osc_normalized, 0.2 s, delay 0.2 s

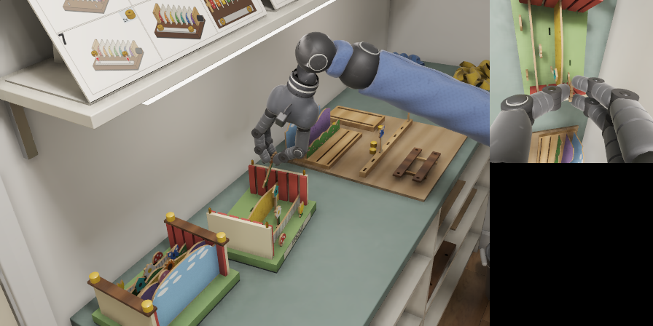R 826 -660 1001, 30 -22 -93, 71 -60 37, 0, tips 0 -12 176, 15 10 178, -15 9 178. Base. Camera 1037 319 1595, -12 -84 -52, -98 19 -7

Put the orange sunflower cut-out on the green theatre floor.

[0.107, 0.064, -0.046, 0.119, 0.171, 0.019, 1.00, 0.000, 0.000, 0.000, 0.000, 0.000, 0.000, 0.000, 0.000, 0.000, 0.000, 0.000, 0.000]
